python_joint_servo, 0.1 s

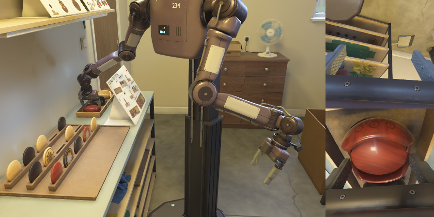R joints -18 39 45 41 -35 -55 -54, 87 -740 45, -28 -22 -94, 61 -79 0, 96. L joints 25 -7 137 94 -50 -103 -123, 86 411 70, 35 -29 -89, 64 77 0, 110. Torso joints 943. Base. Camera 992 775 696, -67 -65 -37, -69 72 -2
right.servo_j([-0.307, 0.687, 0.790, 0.707, -0.603, -0.953, -0.949])
right.gripper.move(0.096)
left.servo_j([0.443, -0.117, 2.385, 1.645, -0.867, -1.804, -2.149])
left.gripper.move(0.110)
torso.move(0.943)
base.move(0.000, 0.000, 0.000)

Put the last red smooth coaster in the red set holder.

right.servo_j([-0.350, 0.667, 0.848, 0.810, -0.674, -1.016, -0.900])
right.gripper.move(0.102)
left.servo_j([0.442, -0.116, 2.385, 1.644, -0.867, -1.804, -2.149])
